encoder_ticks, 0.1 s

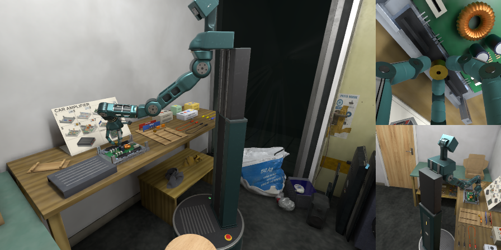R joints 4 46 52 -39 -109 -78, 581 -104 892, 0 0 -100, 44 90 0, 25, tips 0 -21 152, 18 10 152, -18 11 152. Torso joints 702. Base. Camera 389 1072 1422, -20 -91 -35, -98 22 0
2097,2569,2636,1601,803,1162,25,0,-21,152,18,10,152,-18,11,152,702,0,0,2048

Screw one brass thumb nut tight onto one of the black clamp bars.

2097,2570,2640,1600,800,1159,25,0,-21,152,18,11,152,-18,11,153,702,0,0,2048
